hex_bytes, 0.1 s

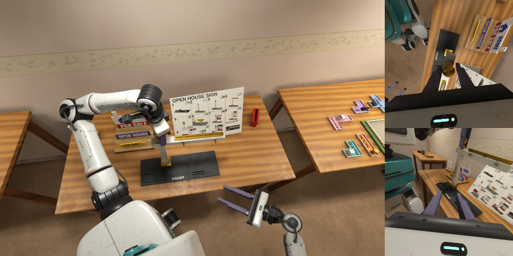R 150 796 137, -85 31 43, 45 -1 89, 46. L -118 661 332, -2 100 1, -53 -1 85, 45. Base. Camera 1008, 2 87 50, 100 -2 0

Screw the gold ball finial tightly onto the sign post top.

800800800800800800A318008008008037FA5EDA6A800800800
